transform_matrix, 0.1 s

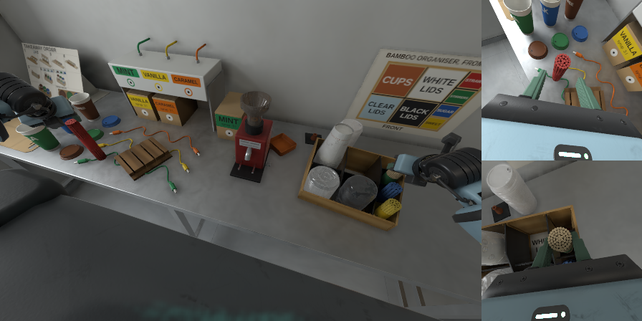R 610 -357 148, 65 -9 -75, -13 -99 1, 37. L 421 734 228, 40 51 -76, 79 -62 0, 59. Base. Head 17 49. Camera 122 23 594, 63 19 -75, 29 -96 0
right matrix: 0.747 -0.126 0.653 0.610 -0.092 -0.992 -0.087 -0.357 0.659 0.005 -0.752 0.148; gripper: 0.037
left matrix: 0.465 0.788 0.404 0.421 0.598 -0.616 0.512 0.734 0.652 0.003 -0.758 0.228; gripper: 0.059
base: 0.000 0.000 0.000
head: 0.299 0.850

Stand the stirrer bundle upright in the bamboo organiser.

right matrix: 0.747 -0.127 0.653 0.610 -0.092 -0.992 -0.088 -0.357 0.659 0.005 -0.752 0.138; gripper: 0.034
left matrix: 0.465 0.788 0.404 0.421 0.599 -0.616 0.513 0.734 0.652 0.003 -0.758 0.228
head: 0.297 0.849
